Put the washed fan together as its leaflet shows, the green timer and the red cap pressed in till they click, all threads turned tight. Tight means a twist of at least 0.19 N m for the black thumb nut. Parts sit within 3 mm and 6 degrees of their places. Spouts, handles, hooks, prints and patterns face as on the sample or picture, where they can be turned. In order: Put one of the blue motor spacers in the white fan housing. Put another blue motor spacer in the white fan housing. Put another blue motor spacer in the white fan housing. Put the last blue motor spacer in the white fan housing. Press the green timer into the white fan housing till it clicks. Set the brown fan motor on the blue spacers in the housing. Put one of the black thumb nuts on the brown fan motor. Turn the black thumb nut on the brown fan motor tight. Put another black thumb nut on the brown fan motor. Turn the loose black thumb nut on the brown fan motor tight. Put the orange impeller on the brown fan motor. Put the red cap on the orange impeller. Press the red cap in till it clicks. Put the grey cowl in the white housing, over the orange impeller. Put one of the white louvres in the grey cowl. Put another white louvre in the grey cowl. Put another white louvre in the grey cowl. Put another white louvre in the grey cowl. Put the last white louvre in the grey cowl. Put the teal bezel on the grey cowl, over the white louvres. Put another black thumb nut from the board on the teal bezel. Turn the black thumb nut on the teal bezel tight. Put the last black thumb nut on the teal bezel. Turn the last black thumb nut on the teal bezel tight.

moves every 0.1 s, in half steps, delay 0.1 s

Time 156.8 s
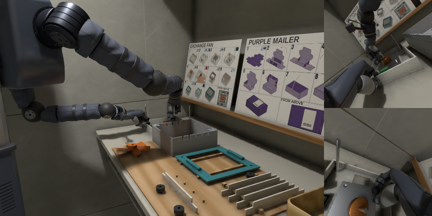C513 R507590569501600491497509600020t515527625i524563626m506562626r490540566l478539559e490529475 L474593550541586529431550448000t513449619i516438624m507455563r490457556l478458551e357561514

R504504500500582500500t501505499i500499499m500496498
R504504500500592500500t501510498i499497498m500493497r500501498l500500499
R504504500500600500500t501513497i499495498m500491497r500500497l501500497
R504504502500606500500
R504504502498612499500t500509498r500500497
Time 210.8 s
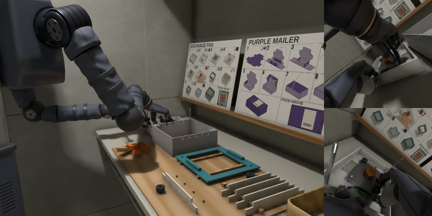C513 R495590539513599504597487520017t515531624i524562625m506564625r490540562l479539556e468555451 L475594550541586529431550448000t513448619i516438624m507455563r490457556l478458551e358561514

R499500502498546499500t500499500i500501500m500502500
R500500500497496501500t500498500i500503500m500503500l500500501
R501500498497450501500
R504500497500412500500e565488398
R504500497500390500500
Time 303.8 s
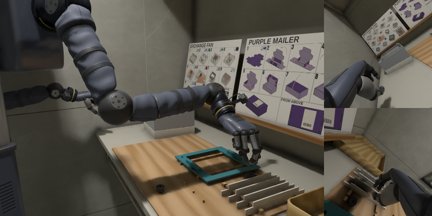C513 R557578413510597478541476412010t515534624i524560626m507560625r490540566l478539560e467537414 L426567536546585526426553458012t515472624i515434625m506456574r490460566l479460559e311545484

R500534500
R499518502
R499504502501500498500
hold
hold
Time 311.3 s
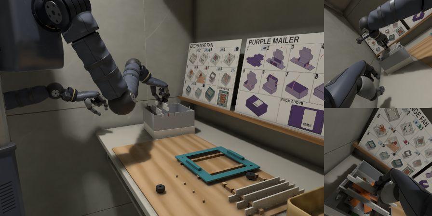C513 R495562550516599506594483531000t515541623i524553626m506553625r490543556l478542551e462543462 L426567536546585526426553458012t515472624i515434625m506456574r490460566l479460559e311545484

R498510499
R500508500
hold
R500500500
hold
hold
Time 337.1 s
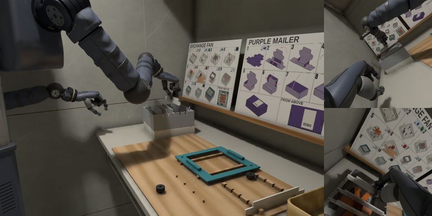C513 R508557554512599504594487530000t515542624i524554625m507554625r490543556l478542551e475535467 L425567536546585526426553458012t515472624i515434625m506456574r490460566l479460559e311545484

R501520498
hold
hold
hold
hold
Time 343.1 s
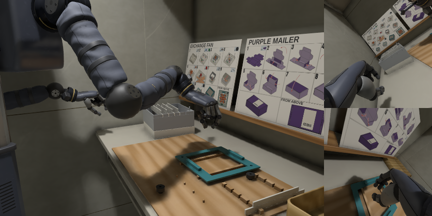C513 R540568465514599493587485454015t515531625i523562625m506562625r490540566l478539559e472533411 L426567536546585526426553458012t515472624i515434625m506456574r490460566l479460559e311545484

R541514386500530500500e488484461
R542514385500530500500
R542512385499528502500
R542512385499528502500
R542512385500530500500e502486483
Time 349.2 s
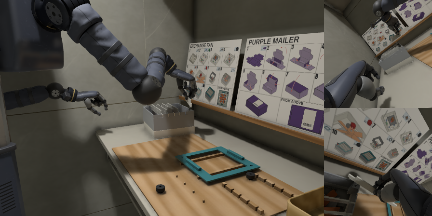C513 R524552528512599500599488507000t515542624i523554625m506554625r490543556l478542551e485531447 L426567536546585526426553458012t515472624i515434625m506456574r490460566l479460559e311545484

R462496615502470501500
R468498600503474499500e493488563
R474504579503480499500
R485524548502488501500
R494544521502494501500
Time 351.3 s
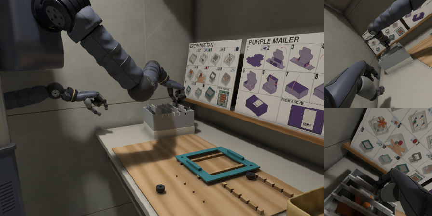C513 R515565557511599506594488531000t515542624i523554625m506554625r490543556l478542551e479532466 L426567536546585526426553458012t515472624i515434625m506456574r490460566l479460559e311545484

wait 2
R500502500
R500506500
R500510500t509548465i493472483
R500510500t506539477i495478489m498479488
R500506500t502515495i498492497m499492497
R500504500t500499500i499501500m500501500
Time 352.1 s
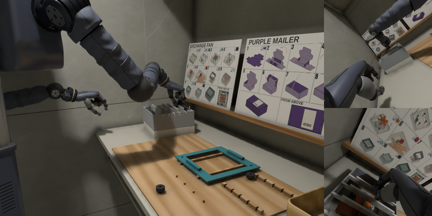C513 R515567557511599506594488531000t515542624i524554625m506554625r490543556l478542551e478533466 L426567536546585526426553458012t515472624i515434625m506456574r490460566l479460559e311545484

Rt500498500i499502500m500502500
Rt500498499i500504500m500503499
Rt500497499i500504499m500504499
Rt500491499i500508499m500508499r500499504l501498503
Rt500493500i501505500m500506500l501497504
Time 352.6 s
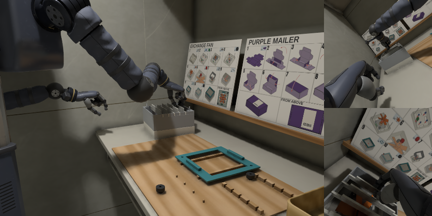C513 R515568557511599506594488531004t515538624i523558625m506558625r490543556l478542551e478533466 L426567536546585526426553458012t515472624i515434625m506456574r490460566l479460559e311545484

Ri501502501m500502501r500498507l500499504
Rr500499503l500499503
hold
R500498500t501498501r500500502l500500502
R498484499l501500502
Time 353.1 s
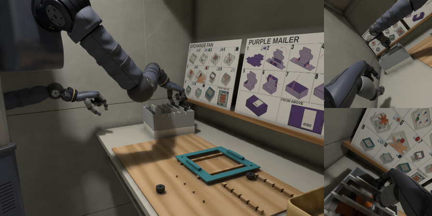C513 R515568557511599506594488531013t515533624i524562626m506562626r490541562l478539556e478533466 L426567536546585526426553458012t515472624i515434625m506456574r490460566l479460559e311545484

R498468499t501493501i500504499m500504499r500500502
R503456495t500490501i500509500m500509500r500500502l501500502e516488499
R508452484499500502500t500492500i500509500m500509500r500500502
R521468459498498504500l500500502
R533490434497498505500
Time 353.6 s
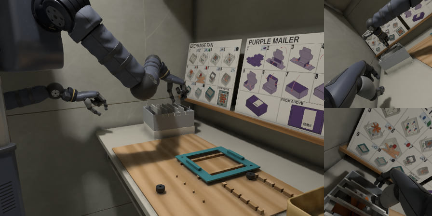C513 R516558554510599505594489532031t515524625i524570626m506570625r490541565l479539559e481531465 L425567536546585526426553458012t515472624i515434625m506456574r490460566l479460559e311545484

R544504408497498505500
R551506394498496508500
R553508390496496507500e530478392
R553506390496498507500
R555506391496498507500
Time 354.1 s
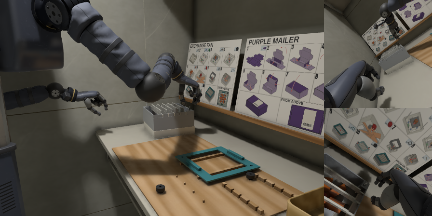C513 R529559527504600503594495535033t515523624i524571626m506571625r490541566l478539560e488528441 L426567536546585526426553458012t515472624i515434625m506456574r490460566l479460559e311545484

R554506393496496507500
R552508392496496507500
R553508390496496507500
R553506390496496507500
R553506390496498507500
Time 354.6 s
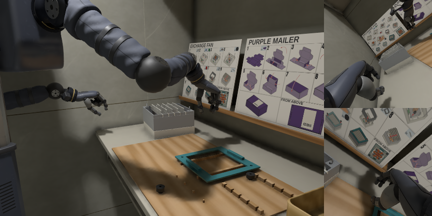C513 R543561496497600500592503538033t515523624i524571626m506571625r490541566l478539560e492516414 L426567536546585526426553458012t515472624i515434625m506456574r490460566l479460559e311545484

R553506390496498507500
R552508392495496506500
R549512397495496506500
R546520404497498505500
R535544430498498504500
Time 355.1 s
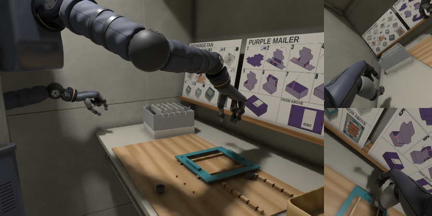C513 R557564467490599496591510541033t515523624i524571626m506571625r490541566l478539560e491501397 L426567536546585526426553458012t515472624i515434625m506456574r490460566l479460559e311545484

R522570457
R510584480497500501500
R503584495
R499564502
R497540501
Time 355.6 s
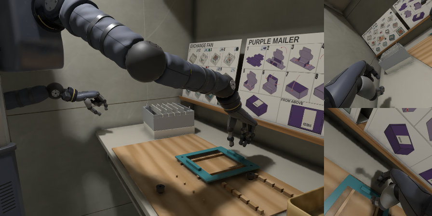C513 R561583458488599495590513541033t515523624i524571626m506571625r490541566l478539560e488508398 L426567536546585526426553458012t515472624i515434625m506456574r490460566l479460559e311545484

R497518501
hold
hold
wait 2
R500508500
R500516500
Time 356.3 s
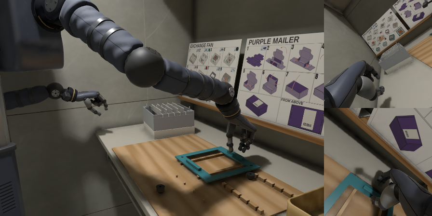C513 R561587459489599495590512541033t515523624i524571626m506571625r490541566l478539560e487511400 L426567536546585526426553458012t515472624i515434625m506456574r490460566l479460559e311545484

R498520499
R499518497
R500510500
hold
R500500500
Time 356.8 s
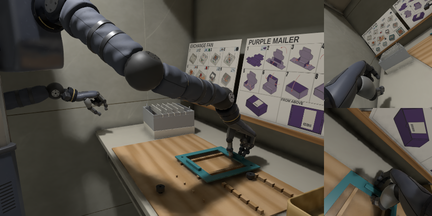C513 R561591458489599495590512541033t515523624i524571626m506571625r490541566l478539560e487513402 L426567536546585526426553458012t515472624i515434625m506456574r490460566l479460559e311545484

Rt500505500i500495500m500495500
Rt500506500i500494500
Ri500494500m500495500
Rt500505500i500494500m500494500
Rt500504500i500494500m500495500
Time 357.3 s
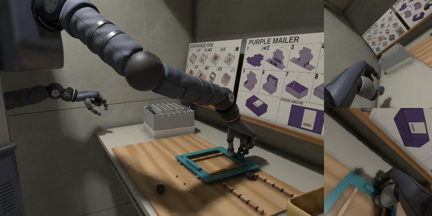C513 R561591458489599495590512541022t515528624i524565626m506566625r490541566l478539560e487513402 L426567536546585526426553458012t515472624i515434625m506456574r490460566l479460559e311545484

Rt500499500i500498500m500494500
Rt500503499i499497499m500499499
Rt500509497i499496498m500498498r500500499l501500498
Rt501511497r500500497
Rt501511497i499495499m500497499l501500497
Rt501511498i499494499m500496499r500500497
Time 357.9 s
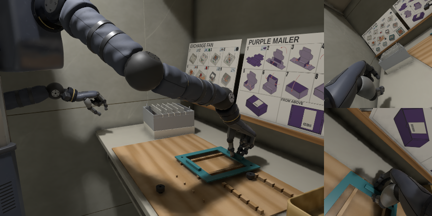C513 R561591458489599495590512541017t515530624i524562625m506562625r490541565l479539558e487513402 L426567536546585526426553458012t515472624i515434625m506456574r490460566l479460559e311545484

Rr500500497l500500498
Rt501511497l500500498
Rr500500497l500500498
Rm500496499l501501498
Rt501513496i499494498m500495498r500501497l501501498
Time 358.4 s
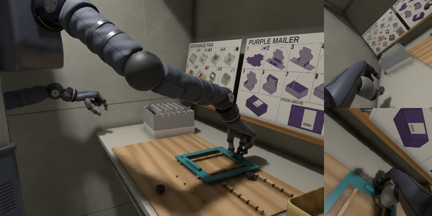C513 R561591458489599495590512541016t515530624i523561626m506562625r490540560l479539555e487513402 L425567536546585526426553458012t515472624i515434625m506456574r490460566l479460559e311545484

R500496500
R500488500r500501498l500500498
R500474500
R500462500m499493498r500501498l500501498
R500466500e508476488
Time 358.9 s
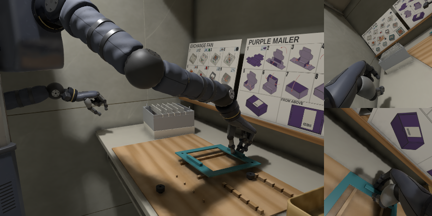C513 R561587458489599495590512541014t515531624i523559625m507562625r490541557l479540552e487512401 L426567536546585526426553458012t515472624i515434625m506456574r490460566l479460559e311545484

R499478502e508480493
R499488502
R500496500
hold
hold
hold
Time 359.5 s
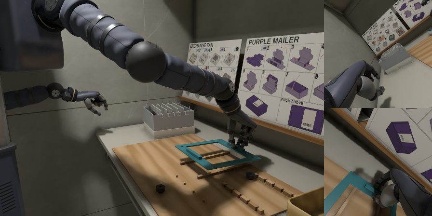C513 R561583458489599495590512541014t515531624i523559625m506562625r490542556l479541551e488508399 L426567536546585526426553458012t515472624i515434625m506456574r490460566l479460559e311545484

R500490500
R500478500
R500462500
R499444502
R496424503
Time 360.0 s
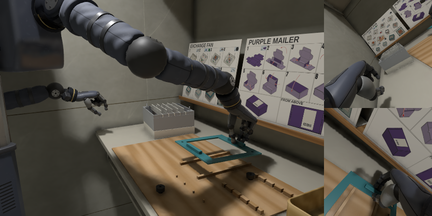C513 R561577458489599495590512541014t515531624i523559625m506561625r490542556l479541551e489505397 L426567536546585526426553458012t515472624i515434625m506456574r490460566l479460559e311545484

R496410507
R487416529
R479434555499502502500
R472458578500504500500m500493497r499501500
R467480593
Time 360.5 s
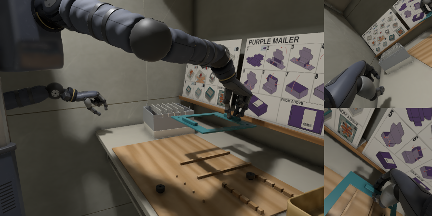C513 R558557467489599495591512540014t515531624i523559625m506562625r490542556l479541551e492496395 L426567536546585526426553458012t515472624i515434625m506456574r490460566l479460559e311545484

R464492598500502500500
R464492598500504500500
R461494599
R462492602503502499500
R462492602501502498500
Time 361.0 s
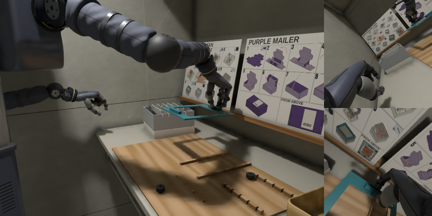C513 R548555494490599495592511538014t515531624i523559625m507562625r490543556l479541551e498503410 L426567536546585526426553458012t515472624i515434625m506456574r490460566l479460559e311545484

R462490602501504498500
R462490602i500497499m499492496
R461492599501502498500
R462494597501502498500
R464494598501504498500
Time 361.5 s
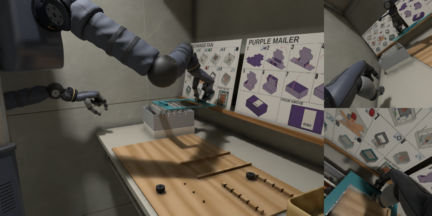C513 R538553522492600496593509535014t515531624i523559625m506561625r490543556l479541551e498516435 L426567536546585526426553458012t515472624i515434625m506456574r490460566l479460559e311545484

R463492600
R461492599500502500500
R464492594501502498500
R468494587501504498500
R473494572
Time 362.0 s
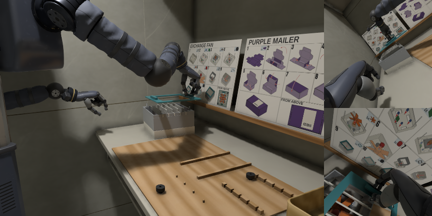C513 R528551549493600497594507532014t515531624i523559625m506561625r490543556l479541551e493519462 L426567536546585526426553458012t515472624i515434625m506456574r490460566l479460559e311545484

R477498555
R486514533
R495530515
R499532502
R501522498
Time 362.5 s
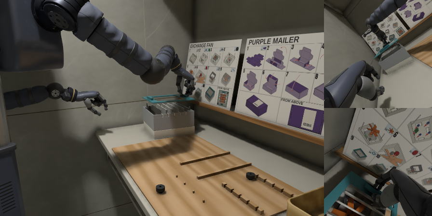C513 R524555560493600497595507532014t515531624i523559625m506561625r490543556l479541551e489519475 L426567536546585526426553458012t515472624i515434625m506456574r490460566l479460559e311545484

R501510498
hold
R498500499500502500500
hold
R500498500
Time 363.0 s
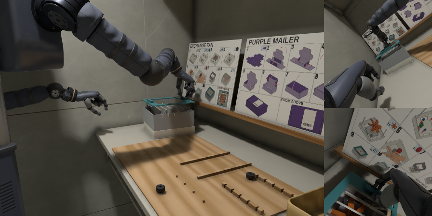C513 R524557560494600497595507531014t515531624i523559625m506561625r490543556l479541551e488520474 L426567536546585526426553458012t515472624i515434625m506456574r490460566l479460559e311545484

R500498500
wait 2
R500510500502498501500
R500522500505496503500
R499522497
R501512498502498501500
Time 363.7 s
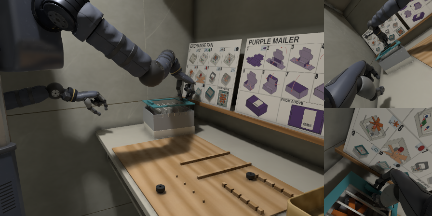C513 R524560560493600499594507532014t515531624i523559625m506561625r490543556l479541551e488521473 L426567536546585526426553458012t515472624i515434625m506456574r490460566l479460559e311545484

R500508500
R500508500
R497506501
hold
hold
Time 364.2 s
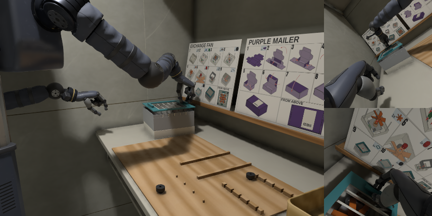C513 R524563560493600500594507533014t515531624i523559625m506561625r490543556l479541551e487522472 L426567536546585526426553458012t515472624i515434625m506456574r490460566l479460559e311545484

hold
hold
R500504500e505496498
R503510499500502500500t500509498i500498500m500494497
R503512499t500503499i500499500m500498499
R499512502t500499500i500501500m500501500
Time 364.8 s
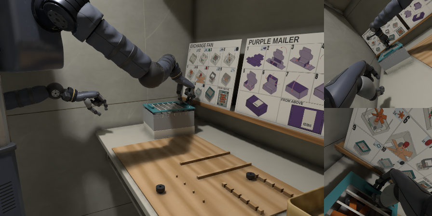C513 R524564560493600500594507532014t515530624i524559625m506561625r490543556l479541551e487522472 L426567536546585526426553458012t515472624i515434625m506456574r490460566l479460559e311545484

R499510502t500498500i500503500m500503500
R498508499t500497500i500504500m500504500
Rt500496500i500505500m500505500
R501502498i500508500m500505500r500499502l500500503
Ri500508500r500498506l500499503
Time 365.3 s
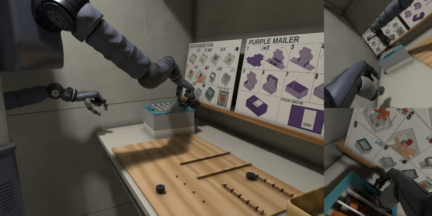C513 R524566560493600500594507533023t515526624i523563625m506566625r490543556l479541551e487522472 L426567536546585526426553458012t515472624i515434625m506456574r490460566l479460559e311545484

Ri500505500r500499504l501498506
Ri500501500r500499503l500499504
Rr500500502l500500503
Rr500500502l500500502
Rr500500502
Rr500500502
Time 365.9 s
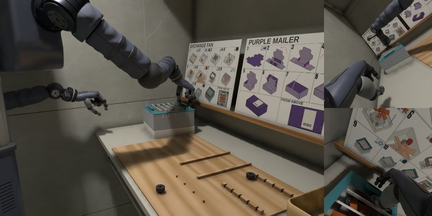C513 R524566560493600500594507533028t515525624i523569625m506568625r490541563l478540558e487522472 L426567536546585526426553458012t515472624i515434625m506456574r490460566l479460559e311545484

Rr500500502l501500501
R500496500r500500502
R500486500
R500470500l500499501
R499450497r500499501
R499438493t500498500i500502500m500502500
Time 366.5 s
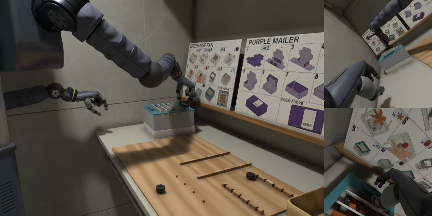C513 R524562560493600500594507533028t515525624i523569625m506569625r490541565l479539559e487522472 L426567536546585526426553458012t515472624i515434625m506456574r490460566l479460559e311545484

R501450471500498500500
R502470443501494498500
R505488411501490498500
R506498389501490498500e525504383
R506500380499488497500e523492370
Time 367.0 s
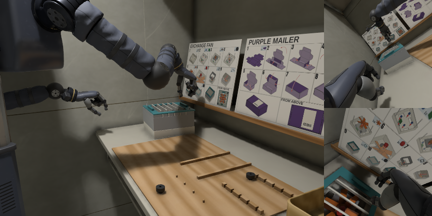C513 R525552544494600500593505537032t515523624i523571625m506570625r490540566l478539560e492521460 L426567536546585526426553458012t515472624i515434625m506456574r490460566l479460559e311545484

R506500380499488497500e518482366
R505502379499488497500
R505502379499488497500
R506500385501490498500
R507500392500490500500
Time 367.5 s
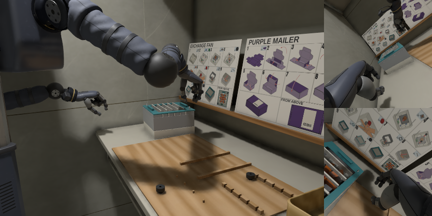C513 R527553511498600500588502548032t515523624i523571625m506570625r490540566l478539560e497514422 L426567536546585526426553458012t515472624i515434625m506456574r490460566l479460559e311545484

R504498417498492499500
R502500447498494499500e505424446
R502502465500496500500e509426469
R503500468e510424476
R502500465500498500500e503438477
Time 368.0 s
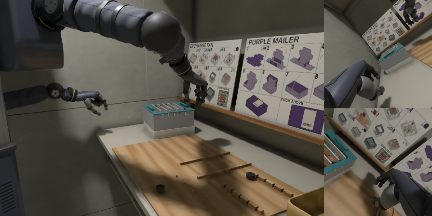C513 R528552493499600500585501553032t515523624i523571625m506570625r490540566l478539560e498492401 L426567536546585526426553458012t515472624i515434625m506456574r490460566l479460559e311545484

R499500466500496500500e490470475
R499502466500496500500
R502504456498496499500
R504506448499496497500
R502514461
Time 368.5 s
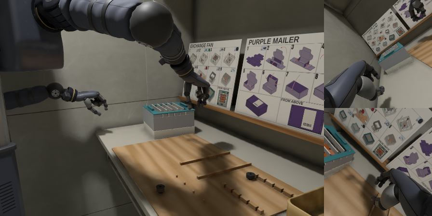C513 R528553483499600500583500556032t515523624i523571625m506570625r490540566l478539560e493488392 L426567536546585526426553458012t515472624i515434625m506456574r490460566l479460559e311545484

R499522484500498500500
R501518498
hold
hold
hold
